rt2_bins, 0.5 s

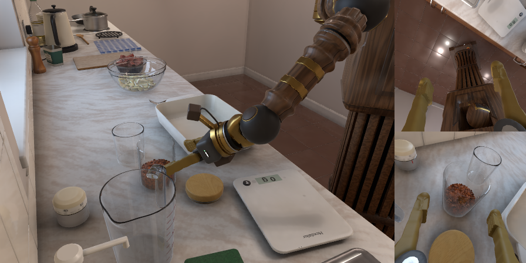R 535 -515 85, -8 -82 -57, -100 9 0, 100. L 430 -16 421, 0 0 -100, 0 -100 0, 100. Camera 1068 -279 469, -82 -30 -48, -34 94 0

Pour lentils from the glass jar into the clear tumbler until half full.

0 125 93 103 128 128 128 1 128 128 128 128 128 128 0
